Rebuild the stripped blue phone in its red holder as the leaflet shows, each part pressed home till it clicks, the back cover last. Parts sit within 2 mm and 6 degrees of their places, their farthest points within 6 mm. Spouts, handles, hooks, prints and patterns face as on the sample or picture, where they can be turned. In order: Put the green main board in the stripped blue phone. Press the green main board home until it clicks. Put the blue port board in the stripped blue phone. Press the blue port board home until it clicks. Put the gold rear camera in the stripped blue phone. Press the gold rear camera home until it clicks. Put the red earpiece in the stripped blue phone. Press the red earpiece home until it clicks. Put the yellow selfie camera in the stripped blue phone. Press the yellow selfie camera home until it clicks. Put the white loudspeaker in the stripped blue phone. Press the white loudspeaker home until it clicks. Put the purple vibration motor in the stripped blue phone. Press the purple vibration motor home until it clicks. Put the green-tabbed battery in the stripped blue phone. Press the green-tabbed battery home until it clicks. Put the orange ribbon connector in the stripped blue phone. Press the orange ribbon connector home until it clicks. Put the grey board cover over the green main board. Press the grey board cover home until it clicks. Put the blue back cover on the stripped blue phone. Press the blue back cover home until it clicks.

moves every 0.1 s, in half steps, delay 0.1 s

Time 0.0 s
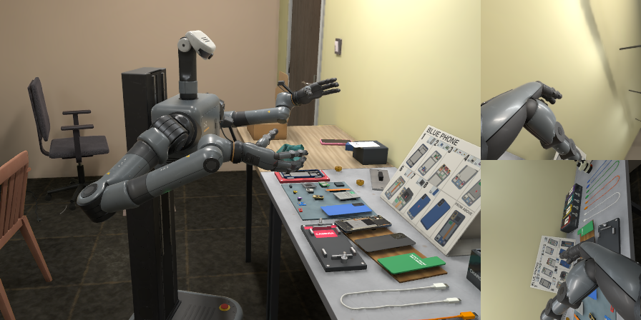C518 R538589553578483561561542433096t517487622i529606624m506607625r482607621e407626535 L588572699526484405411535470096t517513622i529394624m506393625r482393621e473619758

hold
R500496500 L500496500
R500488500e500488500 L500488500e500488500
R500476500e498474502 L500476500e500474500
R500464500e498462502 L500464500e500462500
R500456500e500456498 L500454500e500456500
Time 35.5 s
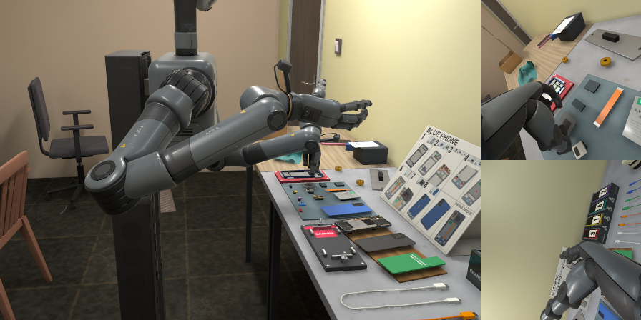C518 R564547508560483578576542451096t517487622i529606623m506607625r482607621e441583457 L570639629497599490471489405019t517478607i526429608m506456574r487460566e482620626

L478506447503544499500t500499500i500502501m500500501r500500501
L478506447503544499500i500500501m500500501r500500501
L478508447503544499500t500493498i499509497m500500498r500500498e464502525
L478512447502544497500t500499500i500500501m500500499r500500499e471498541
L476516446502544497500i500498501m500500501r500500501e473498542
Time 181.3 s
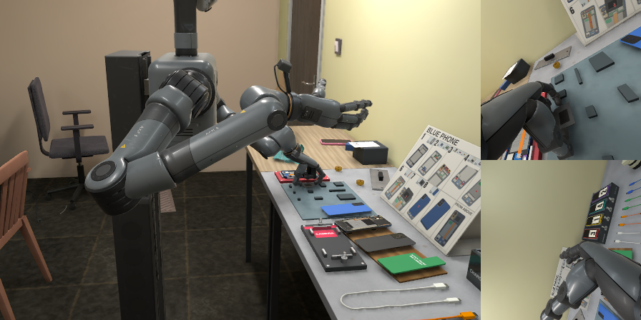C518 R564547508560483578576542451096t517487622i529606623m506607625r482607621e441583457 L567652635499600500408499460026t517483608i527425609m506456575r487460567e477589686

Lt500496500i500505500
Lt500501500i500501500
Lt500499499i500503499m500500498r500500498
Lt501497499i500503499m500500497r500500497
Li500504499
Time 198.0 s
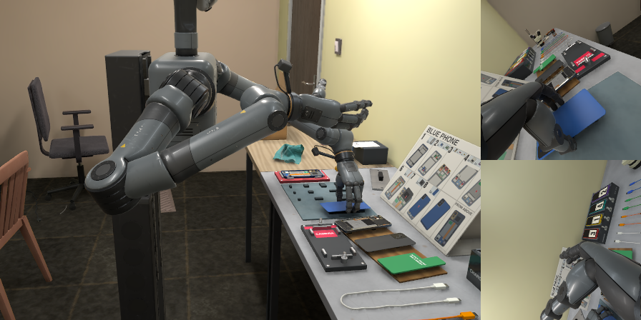C518 R564547508560483578576542451096t517487622i529606623m506607625r482607621e441583457 L589645584500600498477502597066t516497624i527414625m506414625r487458560e524575669

L479480571500504500500
L472486590
L468488600500504500500
L468492604500504500500
L469496603499504502500e447462545
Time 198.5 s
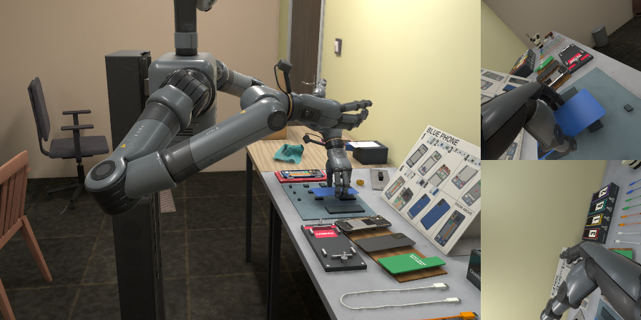C518 R564547508560483578576542451096t517487622i529606623m506607625r482607621e441583457 L582641606500600498480502598066t516497624i527414625m506414625r487458560e510568684

L468498604501504503500
L470500605502504501500
L468502604500504500500
L468502604499504502500
L468504604501504503500
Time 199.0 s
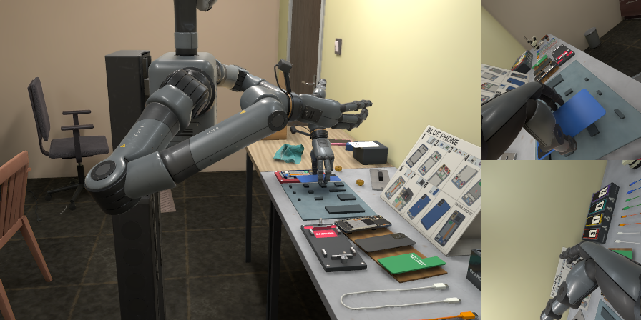C518 R564547508560483578576542451096t517487622i529606623m506607625r482607621e441583457 L573641634500600498483502599066t516497624i527414625m506414625r487458560e496559693

L469508603502504501500
L472512593500504500500e473478510
L475512581500504500500e483484506
L482512557e491492504
L489514533502502501500
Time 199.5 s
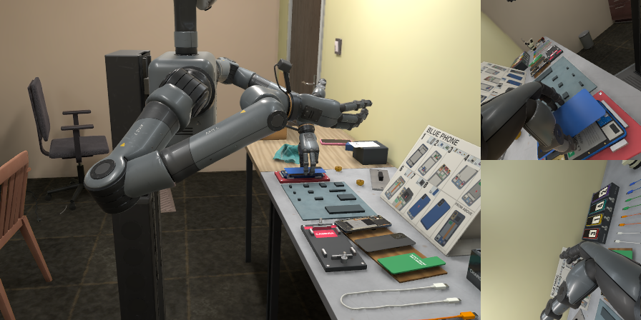C518 R564547508560483578576542451096t517487622i529606623m506607625r482607621e441583457 L566643659500600497487503599066t516497624i527414625m506414625r487458560e489554696

L497508517
hold
hold
Lt501495500m500503499r500500499
hold
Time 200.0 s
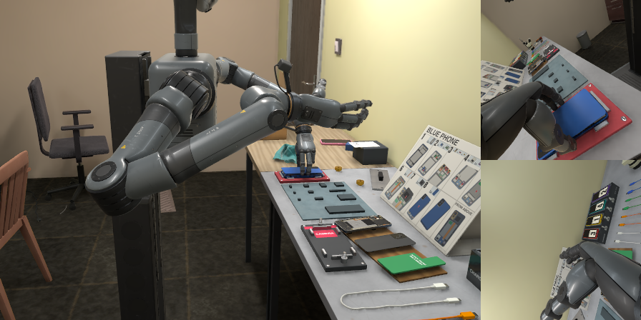C518 R564547508560483578576542451096t517487622i529606623m506607625r482607621e442583457 L565644662500600498487502599066t517497624i527414625m506415625r487458560e489554696

hold
hold
L501504498498502499500
L499510497497504498500t500495500i500504499m500503500
L499510497t500495500m500503500
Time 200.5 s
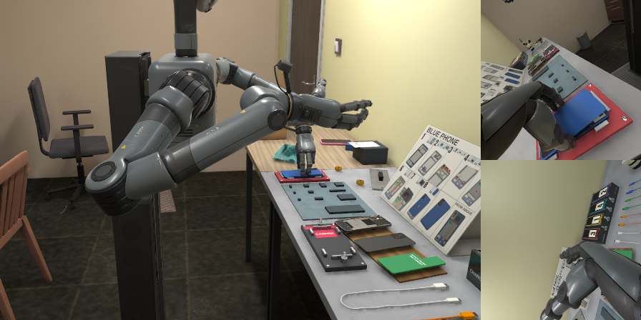C518 R564547508560483578576542451096t517487622i529606623m506607625r482607621e442583457 L565646662500600497489503599059t517493624i527416625m506417624r487458560e489555696

L501508498t500495500i500503500m500504500
Li500503500
L500506500t500495500m500504500
L500506500500500500500
Li500502500
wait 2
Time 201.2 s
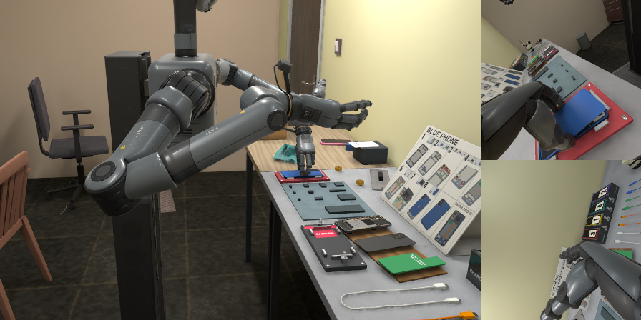C518 R564547508560483578576542451096t517487622i529606623m506607625r482607621e442583457 L565646662501600497489504599055t517491624i527419625m506420624r487458560e489556696

L501506503500504500500
L501506503500506500500
L502506501500508500500
L503506502500510500500
L502506504499510502500
L502506504499508502500
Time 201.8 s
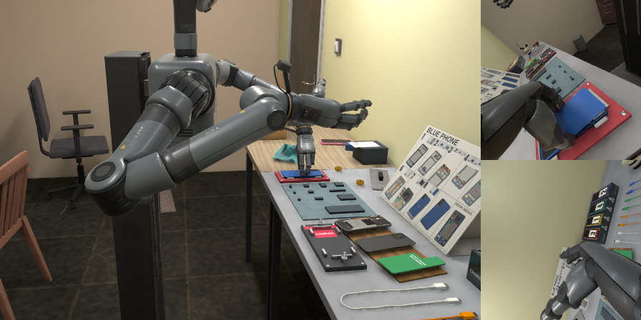C518 R564547508560483578576542451096t517487622i529606623m506607625r482607621e442583457 L565646662501600496496504600054t518490624i527419625m506422623r487458560e491557695

L502506501500504500500t500495500i500504500m500502501
hold
L499506502
hold
hold
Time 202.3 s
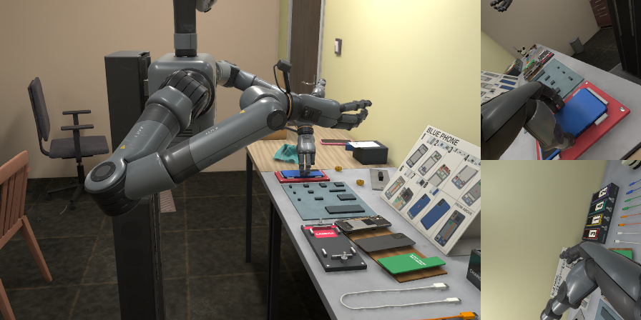C518 R564547508560483578576542451096t517487622i529606623m506607625r482607621e442583457 L565646662501600496499504600053t517490624i527420625m506422624r487458560e491558695

L499502502i500503500m500501500r500500501
L499496502t499497500i500501500m500498500r500501503
L499492502t499505500i501493500m500490501r500501505
L501488503t500514500i501485500m500483501r500501505
L500484504502500501500t500514500i501484500m500484500r500501504
L498484511506500501500i501491500
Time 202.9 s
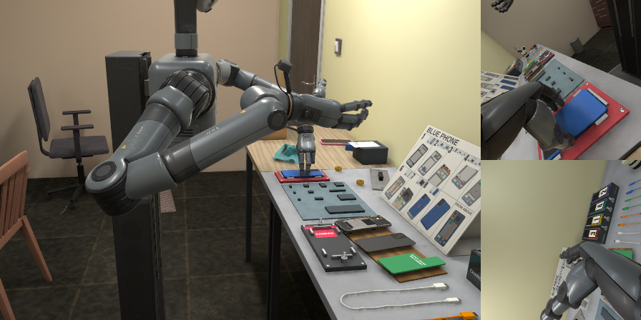C518 R564547508560483578576542451096t517487622i529606623m506607625r482607621e442583457 L565644663501600496498504600071t517497624i528409625m506410625r487460565e491556695

L497484524512500503500
L497486536517500503500m500499500
L498492538518500501500
L496498537518500501500
L497500528515500502500
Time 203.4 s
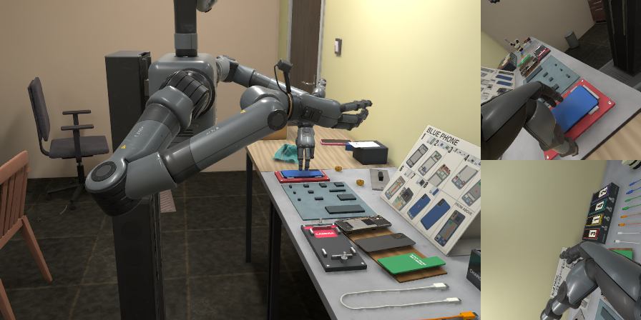C518 R564547508560483578576542451096t517487622i529606623m506607625r482607621e442583457 L565640671499600510499490600083t517503624i528404625m506404625r487460566e490552696

L499500518509500501500
L499500509504500500500
hold
hold
hold
hold
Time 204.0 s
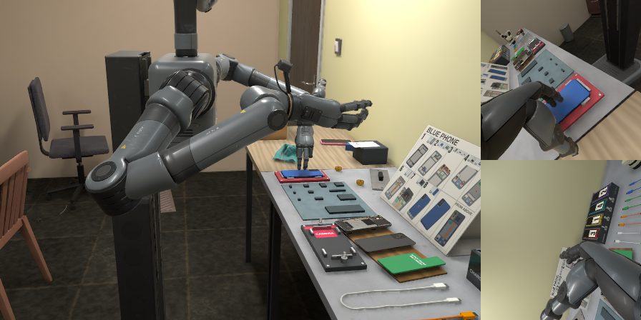C518 R564547508560483578576542451096t517487622i529606623m506607625r482607621e442583457 L564640675498599516499484599083t517503624i528404625m506404625r487460566e490551696

L500506500
L499512502
L499514502
L499514502
L500518500
L500522500
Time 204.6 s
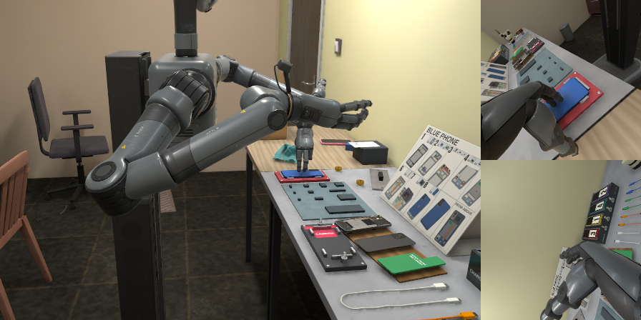C518 R564547508560483578576542451096t517487622i529606623m506607625r482607621e442583457 L564643675498599516499484599082t517503624i528404625m506404624r487460566e490553696

L500528500
L501536503
L501538503i500499499
L501540503
Lm500497501
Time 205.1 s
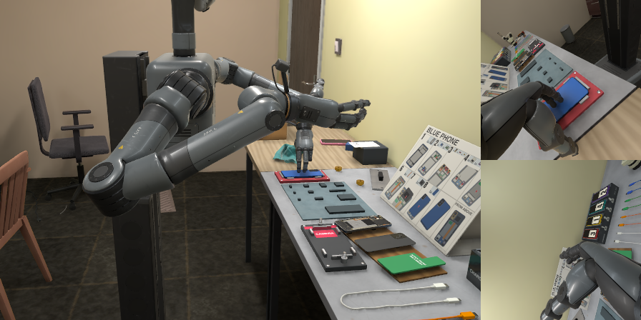C518 R563546508560483578576542451096t517487622i529606623m506607625r482607621e442583457 L564644675499599512499488599080t517503624i528405625m506406624r487460566e491555695

L500536504
L500522504m500495502
L501506503i500497500
L500492504m500494502
L501480503i500499500e496474502
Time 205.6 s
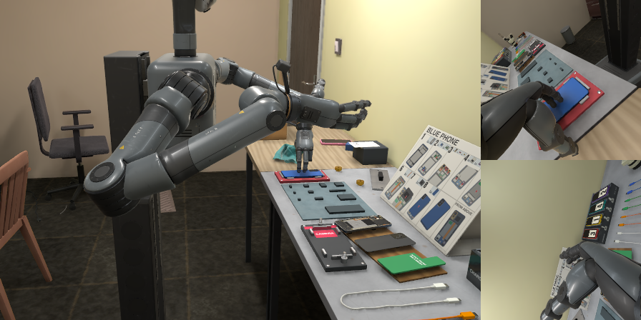C518 R564547508560483578576542451096t517487622i529606623m506607625r482607621e442584457 L564644675499599513499487599082t517503624i528404624m506406625r487460566e490554696

L500472500i500501500
L498470499m500501499
L498480499m500503499
hold
hold
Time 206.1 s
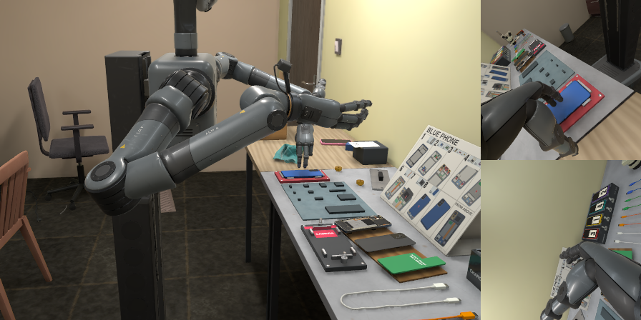C518 R564547508560483578576542451096t517487622i529606623m506607625r482607621e441583457 L564638675499599516499484599083t517503624i528404624m506403625r487460566e489549696

hold
hold
hold
L500516500
L502530501
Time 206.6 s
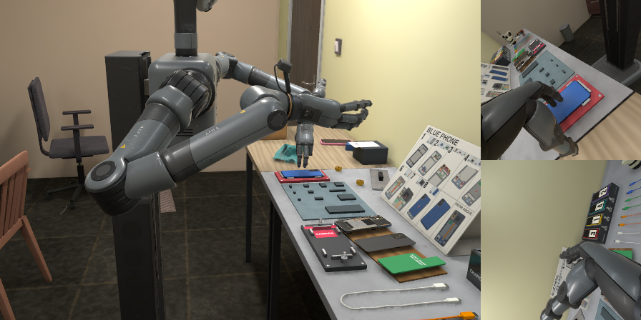C518 R564547508560483578576542451096t517487622i529606623m506607625r482607621e441583457 L564639675499599516499484599082t517503624i528404624m506404625r487460566e490550696

L502526501
L502516501
L500520500
L498526499
L499534502
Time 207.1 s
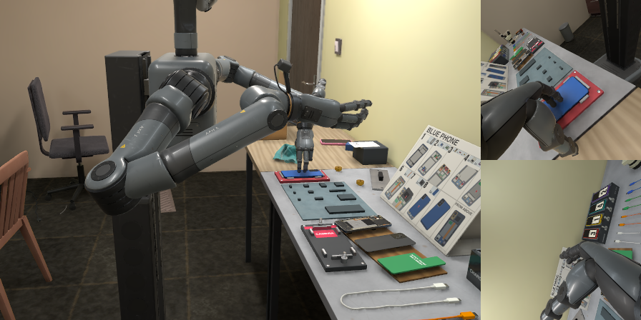C518 R563546508560483578576542451096t517487622i529606623m506607625r482607621e441583457 L565644675499599515499485599081t517503624i528405624m506405624r487460566e491554695

L500544504
L500548504i500499501m500497501
L499550506
Li500498501m500495502
R511502504 L498546503i500497500
